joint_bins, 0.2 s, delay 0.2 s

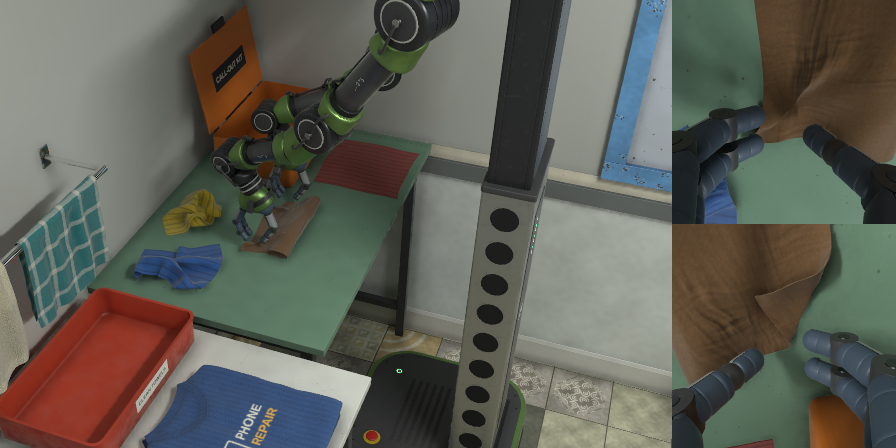R joints -11 23 43 7 -101 10, 499 -129 39, 7 0 -100, 100 0 7, 28, tips 0 -23 145, 12 22 147, -12 22 146. L joints -17 28 35 10 -97 15, 505 77 39, 7 0 -100, -100 0 -7, 27, tips 0 23 145, 12 -22 146, -12 -22 146. Torso joints 829. Base. Camera -278 1647 1401, 27 -75 -60, -94 -34 1

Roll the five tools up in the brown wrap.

128 119 148 128 121 129 66 128 127 128 128 129 128 128 129 128 128 118 151 128 119 130 65 128 129 128 128 127 128 128 128 128 128 128 128 128
